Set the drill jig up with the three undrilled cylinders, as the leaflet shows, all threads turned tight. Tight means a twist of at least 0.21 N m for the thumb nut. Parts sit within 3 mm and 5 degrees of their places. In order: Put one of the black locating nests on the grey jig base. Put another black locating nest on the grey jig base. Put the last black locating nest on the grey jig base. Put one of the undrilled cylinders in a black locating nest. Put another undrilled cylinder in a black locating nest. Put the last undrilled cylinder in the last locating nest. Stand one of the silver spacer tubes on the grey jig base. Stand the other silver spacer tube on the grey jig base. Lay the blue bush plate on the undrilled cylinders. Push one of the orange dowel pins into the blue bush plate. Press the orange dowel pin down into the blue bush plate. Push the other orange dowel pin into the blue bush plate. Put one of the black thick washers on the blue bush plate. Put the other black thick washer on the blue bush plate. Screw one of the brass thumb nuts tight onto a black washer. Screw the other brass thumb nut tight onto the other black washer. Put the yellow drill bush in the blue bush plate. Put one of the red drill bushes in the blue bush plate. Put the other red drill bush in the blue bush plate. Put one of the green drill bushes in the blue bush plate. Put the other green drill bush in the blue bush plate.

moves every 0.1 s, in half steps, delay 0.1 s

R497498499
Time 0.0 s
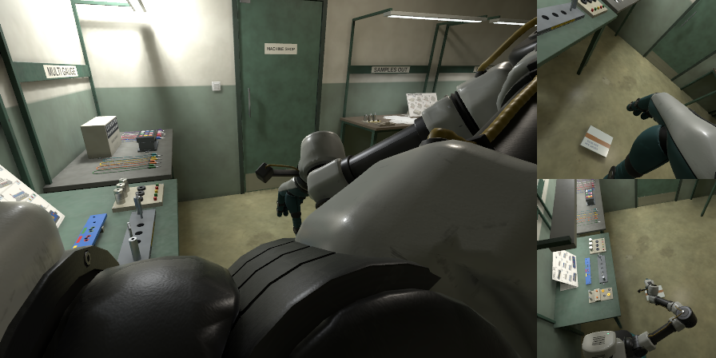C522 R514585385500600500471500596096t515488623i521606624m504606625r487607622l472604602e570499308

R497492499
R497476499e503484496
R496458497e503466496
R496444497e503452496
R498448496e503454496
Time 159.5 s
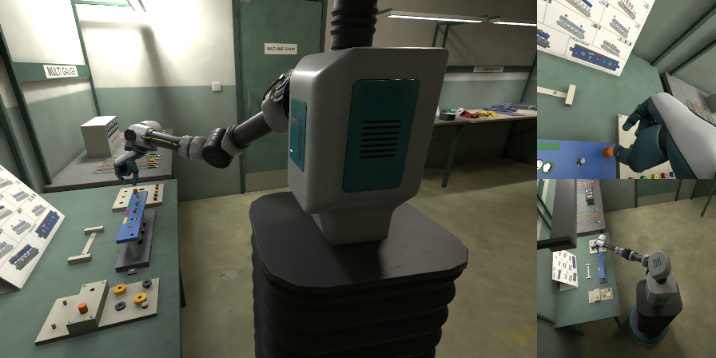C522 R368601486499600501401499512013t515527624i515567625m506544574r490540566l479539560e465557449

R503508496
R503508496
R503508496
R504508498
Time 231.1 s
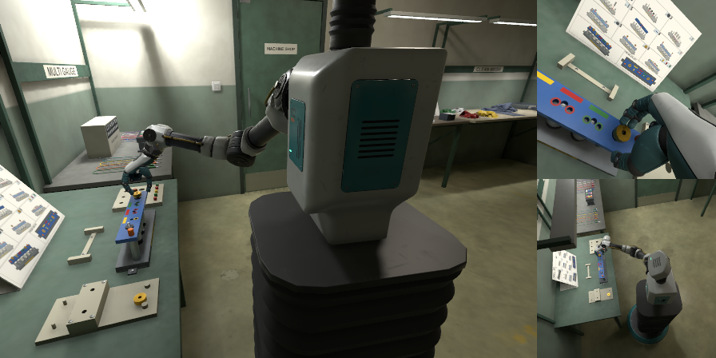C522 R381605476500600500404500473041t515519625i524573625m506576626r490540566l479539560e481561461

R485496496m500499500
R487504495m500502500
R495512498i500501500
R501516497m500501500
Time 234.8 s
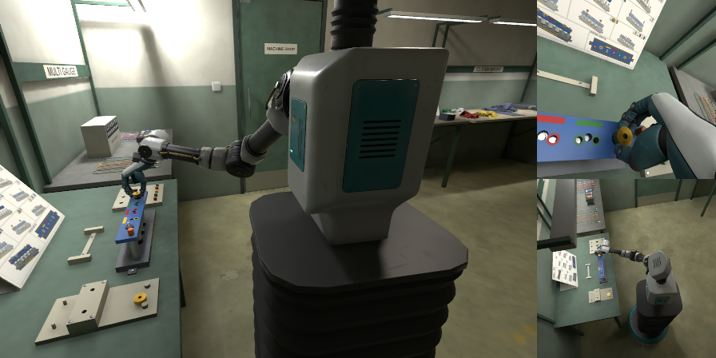C522 R379608476500600499402501518020t514530624i524565625m506566625r490540559l479539554e480568454

Rt504527490i497487496
Rt504528489m500486494r499501499l500501499
Rt504531487i497486495m499484493l500501499
Rt504533486i498484495r500501499
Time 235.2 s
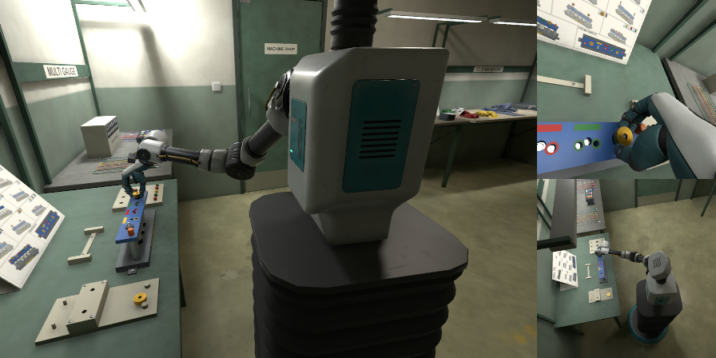C522 R379608476501600499403501525021t515530624i524565625m506566625r490541557l479540552e480569452

R502494499500504500500i498484494r500502499l500501499
R502494499500518500500
R504494498500528500500
R504494498500524500500
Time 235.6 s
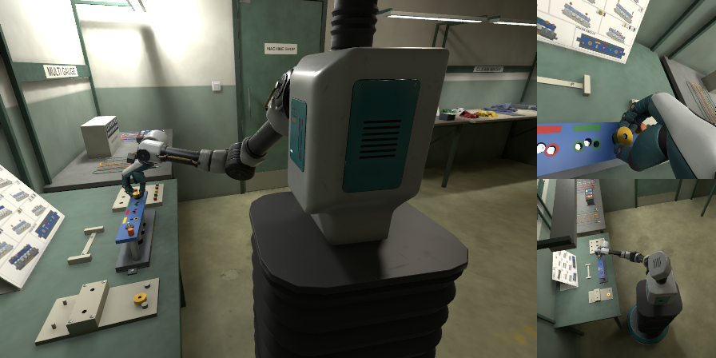C522 R379608476501600499404501529020t515530624i524564625m505565625r490543556l478542551e480569452

hold
hold
hold
hold
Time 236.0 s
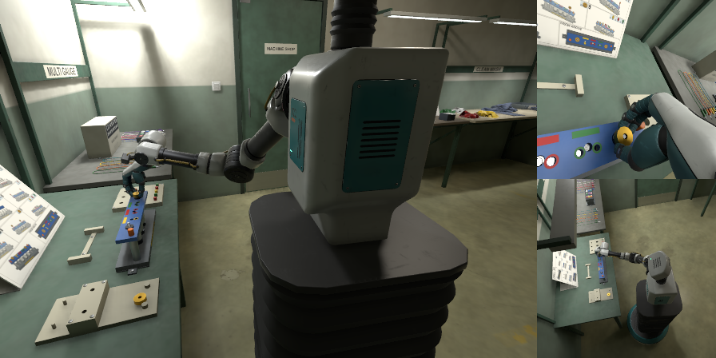C522 R379608476501600499408501538020t515530624i524565625m505566625r490543556l478542551e479571450

R504494498502496499500t502521493i499490497m501490496
R504494498500488500500t500504499i500498499m500498499
R504494498500460500500t500498500i500502500m500502500
R504496498500430500500t500496500i500504500m499503500
R503496501501414502500t499493500i500506500m500505500r500499501l500499501
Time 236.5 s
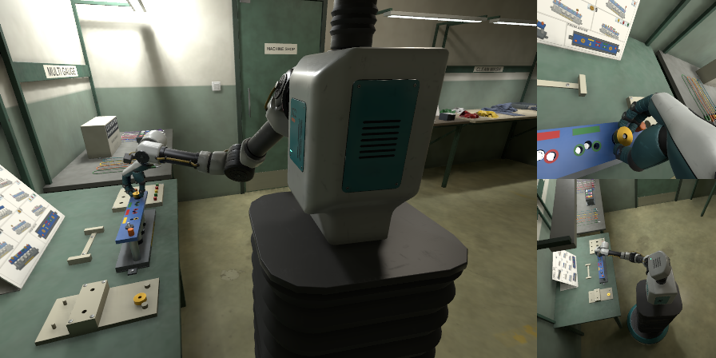C522 R379608476501600499406501533022t516529624i524566625m505567625r490543556l478542551e480569452

R502496499499412503500t499493500i499506500m501505500r500499502
R502496499498418501500t499497500i499502500m501501500r500498506l501498505
R501496497500422500500r500499504l501499504
R502494495500434500500t500501500
